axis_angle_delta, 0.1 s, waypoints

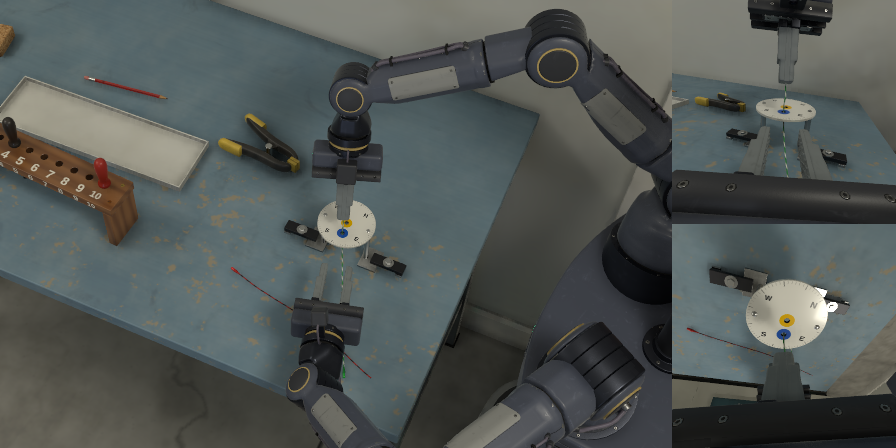R 535 88 140, -17 34 -93, -89 -46 0, 0. L 500 169 84, 38 -92 -5, -93 -38 0, 30. Camera 60 1019 1584, 27 -51 -82, -86 -51 4

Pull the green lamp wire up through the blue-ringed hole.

right position: 0.7 -1.5 2.5; rotation: 0.80 0.55 0.26 0.3; gripper: 0.0
left position: -1.1 2.9 2.6; rotation: -0.14 -0.75 -0.64 0.2
